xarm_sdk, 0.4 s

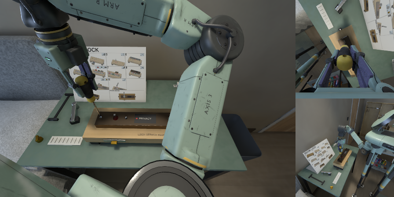R 407 313 283, 1 1 -100, 100 -7 1, 31. Base. Head 22 48. Camera 228 29 535, 62 25 -74, 37 -93 0
arm.set_servo_cartesian([407.0, 313.3, 282.9, 179.7, -0.4, 85.7])
arm.set_gripper_position(217)
base.move(0.0, 0.0, 0.0)
head.move(22.0, 48.1)

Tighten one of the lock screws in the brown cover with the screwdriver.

arm.set_servo_cartesian([406.2, 312.2, 277.8, 179.8, -0.4, 32.7])
arm.set_gripper_position(0)
base.move(-0.1, -0.1, 0.0)
head.move(21.8, 48.0)
